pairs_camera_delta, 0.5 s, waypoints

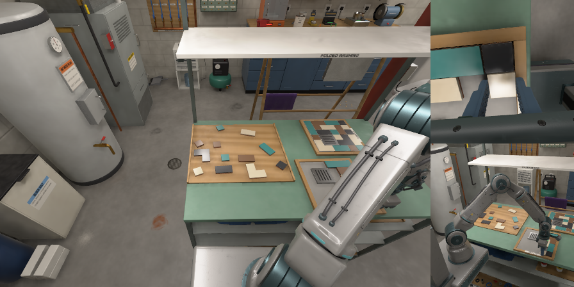R 589 235 730, 0 69 72, 2 72 -69, 38. Base. Camera 717, 0 -69 -72

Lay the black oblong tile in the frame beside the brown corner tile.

position x=+0 y=-4 z=-4 grip=+15 | base forward=+0 left=+0 turn_left=+0.0
